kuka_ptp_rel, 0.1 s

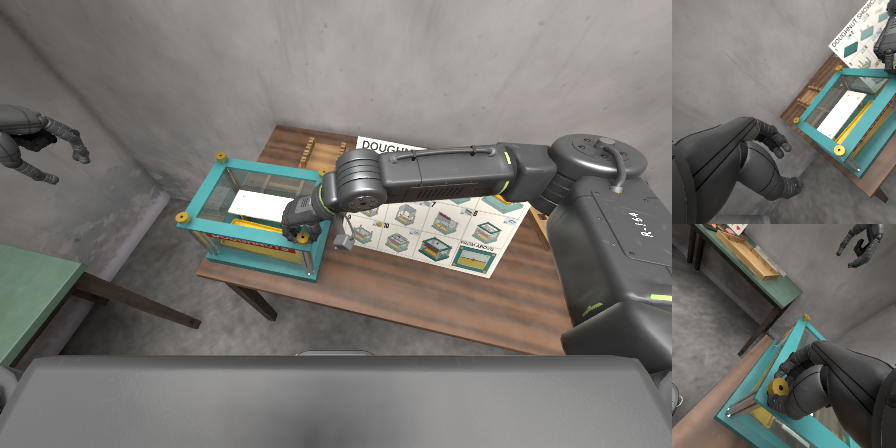R joints 78 28 -93 122 65 -52 20, 362 67 219, -1 2 -100, 20 98 1, 18, tips 14 24 104, 20 55 105, 4 54 105, -8 36 47, -18 35 43. L joints 75 104 -59 119 106 -66 -8, 391 409 387, 1 0 -100, -91 42 -1, 34, tips 13 -16 105, 20 -62 105, 5 -63 105, -8 -34 56, -19 -34 49. Torso joints 787. Base. Head 0 58. Camera 121 2 663, 52 0 -85, 0 -100 0

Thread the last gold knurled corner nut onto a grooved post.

R: GRIP(2.4)
R: SET_thumb({thumb_x 0.0, thumb_y 2.0, thumb_z -1.0})
R: SET_index({index_x -0.2, index_y -1.3, index_z -0.4})
R: SET_middle({middle_x 0.3, middle_y -1.1, middle_z -0.2})
